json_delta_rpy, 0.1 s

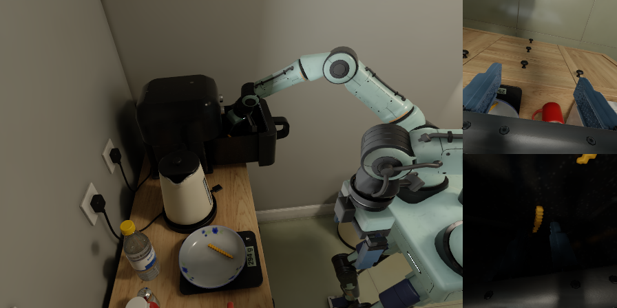R 490 -501 80, 33 -37 -87, 78 63 3, 28. L 294 154 244, 0 0 -100, 0 100 0, 94. Camera 529 445 739, -3 -76 -64, -99 9 -6

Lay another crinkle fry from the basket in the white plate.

{"right": {"position": {"x": 1.8, "y": -2.4, "z": -5.5}}}
